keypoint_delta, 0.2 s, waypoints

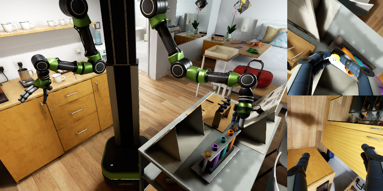R -645 546 822, -45 77 -46, -29 -61 -74, 126, tips 0 -75 146, 12 74 147, -12 74 147. L 472 591 644, 0 100 2, -27 3 -96, 18, tips 0 19 144, 12 -16 145, -12 -16 145. Base. Camera 744, 0 53 85, 100 0 0

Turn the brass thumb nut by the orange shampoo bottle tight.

R500500500499500501499500501i500500500m500500500 L499499502491499520509501473t500482493i500512496m500512496 B500500500
